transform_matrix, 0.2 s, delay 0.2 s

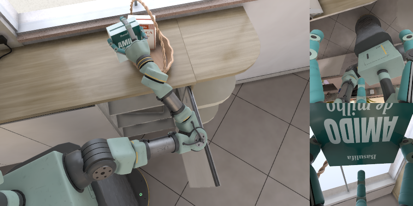R 435 -494 1340, 100 1 7, -5 85 52, 116, tips 0 -80 146, 63 37 148, -39 22 149. L 314 -20 1572, 0 0 -100, 0 -100 0, 142, tips 0 82 147, 71 -41 147, -71 -41 147. Camera -118 -344 1956, 35 -16 -92, -47 -88 -2
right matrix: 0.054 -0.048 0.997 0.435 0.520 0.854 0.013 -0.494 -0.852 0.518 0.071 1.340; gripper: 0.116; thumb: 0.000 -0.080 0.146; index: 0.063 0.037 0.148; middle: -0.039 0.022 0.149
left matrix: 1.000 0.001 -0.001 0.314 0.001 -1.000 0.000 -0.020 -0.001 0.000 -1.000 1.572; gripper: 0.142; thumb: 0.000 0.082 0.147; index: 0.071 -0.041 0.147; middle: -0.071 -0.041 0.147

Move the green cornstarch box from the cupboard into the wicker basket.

right matrix: 0.096 0.010 0.995 0.442 0.516 0.854 -0.059 -0.506 -0.851 0.520 0.077 1.341; gripper: 0.100; thumb: -0.001 -0.066 0.150; index: 0.042 0.016 0.151; middle: -0.038 0.022 0.149
left matrix: 1.000 0.000 0.000 0.314 0.000 -1.000 0.000 -0.020 0.000 0.000 -1.000 1.572
